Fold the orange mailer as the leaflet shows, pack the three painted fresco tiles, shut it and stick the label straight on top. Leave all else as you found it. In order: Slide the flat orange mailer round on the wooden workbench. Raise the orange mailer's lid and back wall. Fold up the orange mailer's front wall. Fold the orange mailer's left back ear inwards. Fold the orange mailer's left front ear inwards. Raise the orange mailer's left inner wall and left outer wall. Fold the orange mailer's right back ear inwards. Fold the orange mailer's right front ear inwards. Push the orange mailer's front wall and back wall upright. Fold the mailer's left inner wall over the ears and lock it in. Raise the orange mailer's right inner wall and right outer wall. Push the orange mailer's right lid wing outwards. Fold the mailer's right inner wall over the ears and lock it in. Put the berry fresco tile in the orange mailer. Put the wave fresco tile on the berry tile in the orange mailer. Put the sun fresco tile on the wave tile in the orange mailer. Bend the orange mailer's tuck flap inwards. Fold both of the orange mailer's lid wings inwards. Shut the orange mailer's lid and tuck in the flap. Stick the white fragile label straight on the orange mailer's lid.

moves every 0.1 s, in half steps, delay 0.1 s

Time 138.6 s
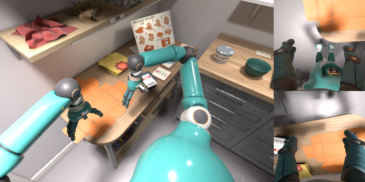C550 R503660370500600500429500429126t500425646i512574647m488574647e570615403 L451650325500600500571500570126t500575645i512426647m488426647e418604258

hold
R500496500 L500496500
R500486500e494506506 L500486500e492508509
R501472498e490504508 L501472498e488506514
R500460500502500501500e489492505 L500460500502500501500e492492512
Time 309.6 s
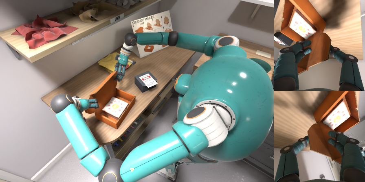C550 R475660409463585462532473409047t500468646i512532647m488532647e564625463 L446661356512585552406527478039t500527644i512471646m488471646e486634273

R498502492502532501500 L508502506499468502500
R503500492503538499500 L508502503497460501500
R503502492503540499500 L508502503497460501500
R501502491502542501500 L508502503499460502500
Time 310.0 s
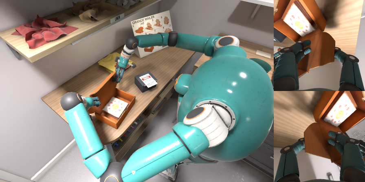C550 R474661407456586472513476404046t500468646i512531647m488531647e563625462 L447662358500586551412524460045t500532645i512469647m488469647e488635270

R504502491502542501500 L511504502501460503500
R507502490501542503500 L514504500503460502500
R505502489501542503500 L514504500502458501500t500499501
R503504488501542503500 L513502502502458501500
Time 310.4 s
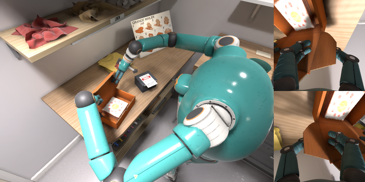C550 R475661406449585488484477404046t500468646i512531647m488531647e561626460 L449662358483585549427523435046t500533645i512469647m488469647e490636266

R504504486499540502500m500499500 L515504503503460499500
R503504485499540502500 L517506504503460499500
R501504484499542502500t500499499i500501500m500501500 L517504507503460499500i500499500m500499500
R499504480493542503500m500502500 L518502512507460497500t500500499
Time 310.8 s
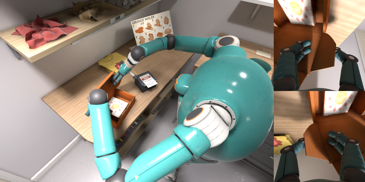C550 R476662403447584504456476413046t500468646i512531647m488530646e558627455 L451663359468585543451523416046t500533646i512469647m488469647e491638266

R497504479488540504500m500503501 L519502515510460492500i500498500m500498500
R495504475486536507500m500505501 L519502518514464490500t500500499
R493502471482530509500 L520502521518470491500i500499500
R492502473478516514500t500501500m500506501 L520500521526484491500t500499500
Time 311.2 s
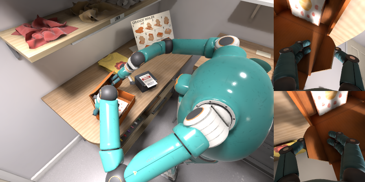C550 R476662399446583513434469432047t500466645i512532647m488529646e553630448 L455663361460584538478531408049t500534645i512468647m488469647e490643271

R492500476478500522500m500506501 L518500519530500491500e530536484
R493498481479486527500t500502501 L516498516533514493500e538536468
R494498487482480527500m500504501 L511498512533520498500
R497500493489486517500t500506499i500495499m500495499 L506500506519514501500
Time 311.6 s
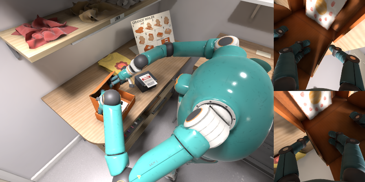C550 R474662394437578505436452440050t500465645i512532647m488533647e557637450 L459663365463578550484548414050t500535645i512468647m488468647e496650268

R502498501497492505500t500506499 L498498499507508500500t500501500i500496500m500496500
R519490522498484496500t500503499i500498499m500496499 L490488472499516497500
R539476543497472493500t500498500i500504500m500502500 L482474444496526495500t500503500i500496500m500496500
R547460548491470499500t500491501i500512501m500509501e563470571 L483458436503530492500t500506500i500495500m500495500
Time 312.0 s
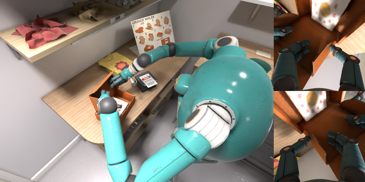C550 R474661393431572493447442438044t500468645i512528646m488531646e563639455 L459662365470572563476558422053t500536646i512466647m488466647e499650263

R543454543482474502500t500496501i500506501m500505501 L486452442513526484500t500504500i500497500m500497500
R527464539468488498500t500495500i500506500m500506500 L480462458516510470500t500502500
R509480537456504490500t500500499i500501500m500501500 L473476472515496457500i500501500m500501500
R495488535451512484500 L468486483512488453500t500489498i500508499m500508499
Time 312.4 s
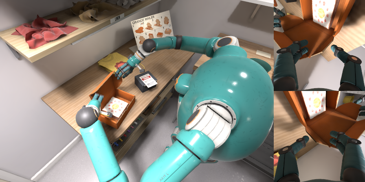C550 R484652403435569469459434438057t500462646i512536647m488537647e576634468 L456653352491570571470567432062t500541646i512462647m488462647e500642255

R491494535453516480500t500503500i500497500m500496500 L466494489509484451500t500497500i500503500m500503500
R490498529454516479500t500512499i500491499m500490499 L468496493505484450500t500494500i500505500m500505500
R487500527455514477500t500503500i500497500m500497500 L468498498503486449500t500482496i500515497m500515497
R479502527460508471500t500509499i500493499m500493499 L466500504497490450500t500493499i500506499m500505499
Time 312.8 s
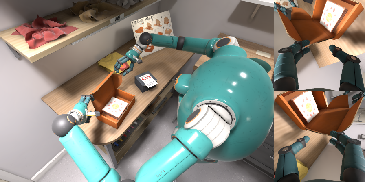C550 R483650410440565454445424465055t500464645i512536646m488536647e581638470 L450651349507565576500576435052t500535645i512466646m488466646e496641260

R473504523463502466500t500499500i500501500m500500501 L464504510490498450500t500487497i500511498m500511498
R464502517468494462500i500499500m500499500 L463504519483506453500t500508502i500494502m500495502
R462506513472490459500t500499501i500501501 L467506524480510455500t500507502i500495502m500496502
R469504510477490466500t500500501i500499501m500499500 L474504521481508463500
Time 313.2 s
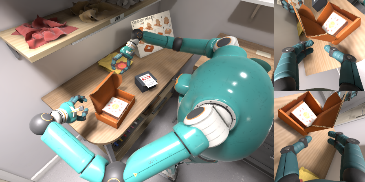C550 R477650415456562435424436490044t500470645i512531646m488530647e574637465 L442651351532561572532565431030t500523643i512476645m488476645e486636274

R476506508483492472500 L478504514485506473500
R479504505485492476500 L481504514487506477500
R483502503489494481500i500499500 L485502512489506481500
R491504503495498489500 L493502507492504490500
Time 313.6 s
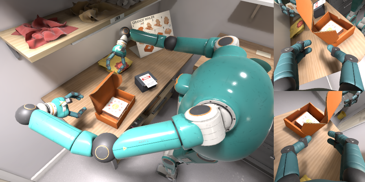C550 R471650416475559424412453492043t500469646i512530647m488530647e560629456 L438651355551559562541547422042t500530645i512471647m488471647e478625294

hold
hold
R500498500
hold
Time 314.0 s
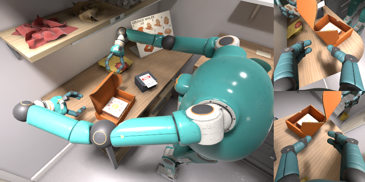C550 R470651417479559422410457492043t500470646i512530647m488530647e557627454 L437652356555559559541542419042t500530645i512471647m488471647e477621301

hold
L498500499
L498500499
hold
hold
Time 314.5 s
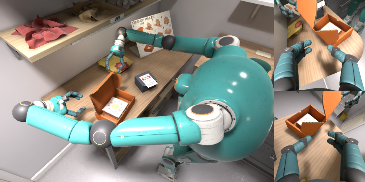C550 R470651417479559422410457492043t500469646i512530647m488530647e557627454 L437652356555559559541542419042t500530645i512471647m488471647e477621301

R498506484501506498500 L512506508499492502500
R494512469502512497500 L526510515497484501500
R495512458504516493500 L535510519494480498500
R495504453506518492500 L537504524489480498500
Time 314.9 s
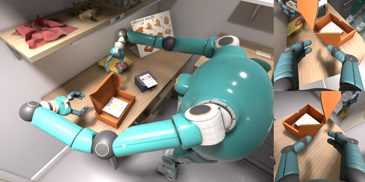C550 R470652414476560424409459496043t500470646i512530647m488530647e558629454 L439653358551560561546542421042t500530645i512471647m488471647e479627294

R498504456506518487500 L540504529487480498500
R501502455509518487500 L543502526486480500500
R512502460511506498500 L543502512493494507500
R526504469515492510500 L542504495501508517500
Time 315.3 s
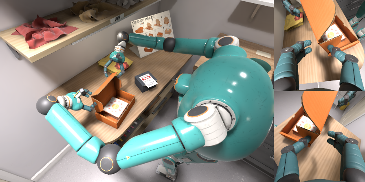C550 R470653403471567432406466506044t500469646i512530647m488530647e559631455 L449654363540567562558534426043t500531645i512471647m488471647e482634285

R534508475516486516500e520506521 L542508487503514521500
R535510473516484516500 L541512486503516521500
R533516476517484514500 L538514487503516521500
R530518477517484514500 L537518488503516521500t500499501
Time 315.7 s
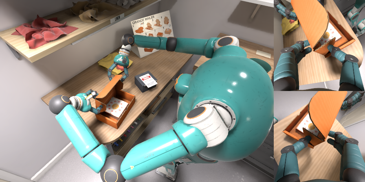C550 R477655397471572437410457492043t500469646i512530647m488530647e563632458 L457656360535572559544543421043t500531645i512470647m488471647e486638277

R529520478517486511500 L535522487501516520500
R529522478515488510500 L534524489499514519500
R525526481515488510500 L531528490501512517500i500502500
R522530481515488510500 L531532490501512517500
